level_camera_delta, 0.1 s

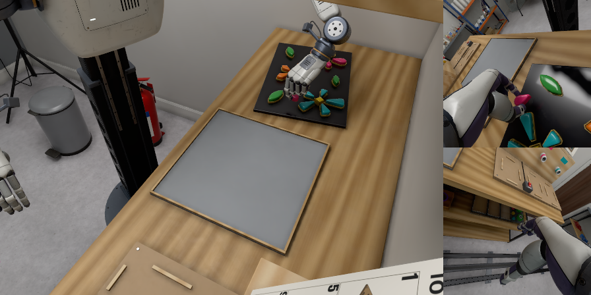R -509 639 476, 0 100 0, 60 0 -80, 96, tips 15 -12 123, 21 106 124, 4 106 125, -13 107 122, -28 104 102. L 227 654 848, 0 100 1, 86 -1 51, 8, tips 15 -32 124, 16 -65 125, 7 -45 63, -10 -42 56, -22 -41 51. Base. Camera 724, -1 73 69, 100 2 0

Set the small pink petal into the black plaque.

L521500529499480500492t501492498i501507499m500501501r500500500l500499500 B500500500
